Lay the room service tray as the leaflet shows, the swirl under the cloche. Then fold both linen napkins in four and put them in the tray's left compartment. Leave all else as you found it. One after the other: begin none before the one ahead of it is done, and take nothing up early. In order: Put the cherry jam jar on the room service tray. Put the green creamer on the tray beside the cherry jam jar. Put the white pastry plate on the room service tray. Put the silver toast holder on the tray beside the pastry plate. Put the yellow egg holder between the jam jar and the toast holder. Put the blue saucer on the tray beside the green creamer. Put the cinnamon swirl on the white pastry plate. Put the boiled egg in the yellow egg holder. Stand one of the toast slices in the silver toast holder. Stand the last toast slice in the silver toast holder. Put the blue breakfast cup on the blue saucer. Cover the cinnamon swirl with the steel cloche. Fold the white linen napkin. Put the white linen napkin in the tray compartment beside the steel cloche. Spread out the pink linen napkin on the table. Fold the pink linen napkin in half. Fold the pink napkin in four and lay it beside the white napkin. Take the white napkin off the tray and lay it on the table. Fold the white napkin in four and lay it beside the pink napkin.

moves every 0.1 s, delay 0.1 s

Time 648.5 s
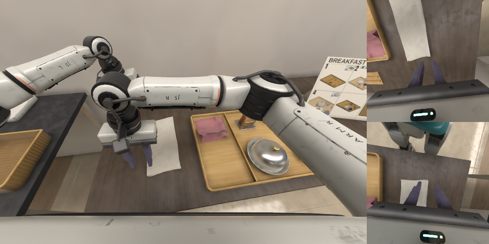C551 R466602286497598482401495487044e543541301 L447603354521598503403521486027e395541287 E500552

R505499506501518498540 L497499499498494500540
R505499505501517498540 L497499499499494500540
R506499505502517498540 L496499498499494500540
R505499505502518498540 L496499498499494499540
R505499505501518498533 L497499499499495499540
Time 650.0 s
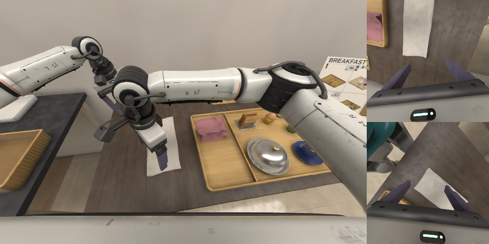C551 R474601295496600495437501578116e552537303 L442602351522597503414521453116e390540283 E500552

R505500506501519499500 L498500497498494500500
R505500506501518498500 L498500497498494500500
R505500506501518498500 L497500497499494499500
R505500506502518498500 L497500497499494499500
R505500506502518498500 L498500497499494500500
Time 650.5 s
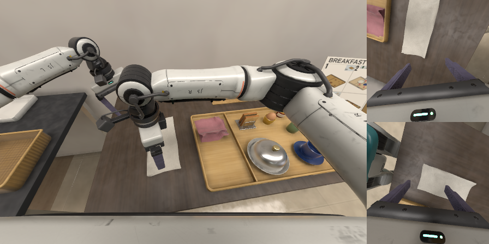C551 R477601298498600499469501595116e553536304 L440602350523597504421521443116e388540282 E500552

R505500506501518499500 L499500497498494500500
R506500506500518499500 L498500497498494500500
R506500506499518500500 L498500497498493499500
R505500507499519501500 L498501497498493499500
R505500507500519501500 L499501496498493500500
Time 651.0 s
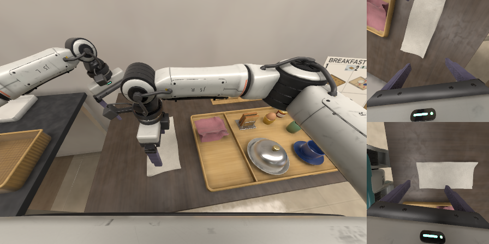C551 R480601302499600500503501600116e556536304 L439602348523597503429519433116e387540280 E500552

R505501506500518500500 L499501495498493500500
R505501506499518500500 L498501495499493499500
R505501507499519500500 L498501496499493499500
R505501507500519500500 L498501496498493500500
R505501507500518501500 L499502495498493500500
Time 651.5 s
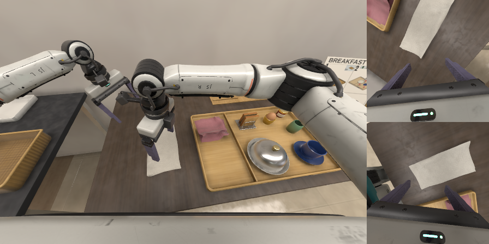C551 R483601305498600499539502592116e559537304 L439602346523597504439518423116e385540278 E500552

R505501507499518501500 L499502494498493499500
R505501507499519500500 L499502494498493499500
R504502507500519500500 L499501495498493500500
R504502506500517500500 L500501495499493500500
R503501504500510501500 L500501497
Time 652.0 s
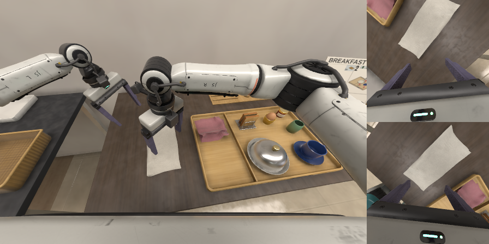C551 R485602309497600499568503573116e562537304 L438603343523597503450515415116e383541276 E500552

hold
R500500500500500500500 L500500500499500500500
hold
L500500500
R500500500500501500500
